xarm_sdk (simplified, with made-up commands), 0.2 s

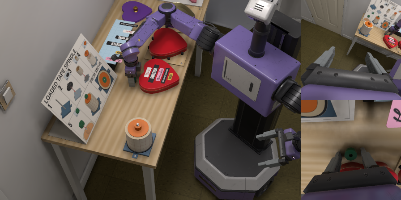R 388 -446 15, 0 0 -100, -76 -64 0, 60. L 421 322 307, 51 -61 -61, -72 -69 10, 94. Base. Camera 1134 616 1524, -38 -48 -79, -74 67 -4
right.set_servo_cartesian([387.5, -445.8, 14.7, -179.9, 0.1, -49.9])
right.set_gripper_position(541)
left.set_servo_cartesian([421.3, 322.5, 307.2, 171.1, -52.1, -39.3])
left.set_gripper_position(850)
base.move(0.0, 0.0, 0.0)

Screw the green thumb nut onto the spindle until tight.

right.set_servo_cartesian([387.6, -445.9, 14.9, -179.8, 0.0, -49.8])
right.set_gripper_position(179)
